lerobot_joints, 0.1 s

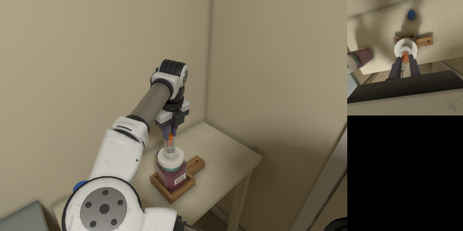R joints -38 109 78 103 76 93 120, 722 -147 262, 15 -3 -99, -14 -99 1, 21. Torso joints 618. Camera 353 218 688, 57 -60 -56, -74 -67 -4
{"j1.pos": -37.5, "j2.pos": 109.3, "j3.pos": 77.7, "j4.pos": 102.7, "j5.pos": 75.7, "j6.pos": 92.5, "j7.pos": 119.7, "grip.pos": 19, "t1.pos": 618.5}

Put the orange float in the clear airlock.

{"j1.pos": -37.4, "j2.pos": 109.5, "j3.pos": 77.8, "j4.pos": 102.8, "j5.pos": 75.9, "j6.pos": 92.6, "j7.pos": 119.6, "grip.pos": 31, "t1.pos": 618.4}
